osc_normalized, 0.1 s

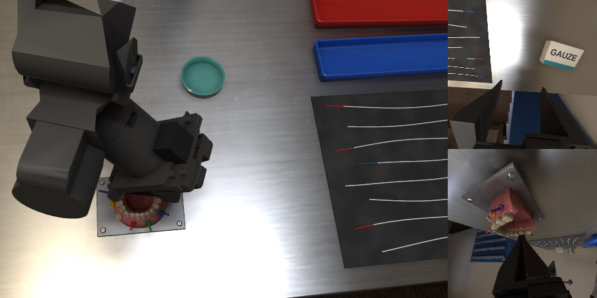R 422 -292 39, 24 61 -76, -97 23 -11, 1. L 399 296 114, -2 2 -100, 1 100 2, 75. Camera 566 -287 564, -36 10 -93, 1 99 11

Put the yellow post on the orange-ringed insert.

[0.000, 0.000, 0.000, 0.000, 0.000, 0.000, 0.67, 0.000, 0.000, 0.000, 0.000, 0.000, 0.000, -1.00]
